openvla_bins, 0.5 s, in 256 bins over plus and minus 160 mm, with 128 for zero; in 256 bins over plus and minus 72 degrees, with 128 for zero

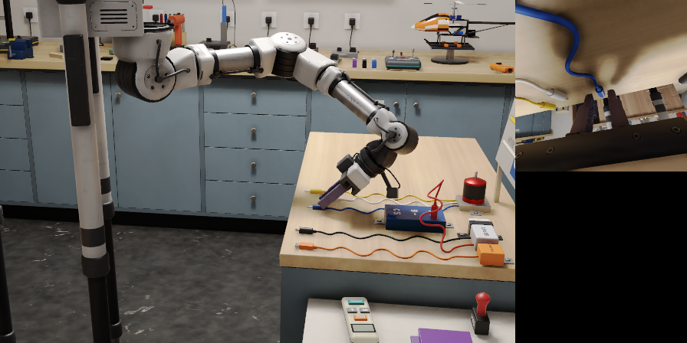R 154 66 1563, -69 62 36, -20 32 -93, 22. Camera 582, 1 -95 -32

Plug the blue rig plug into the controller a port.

124 135 131 128 128 128 0
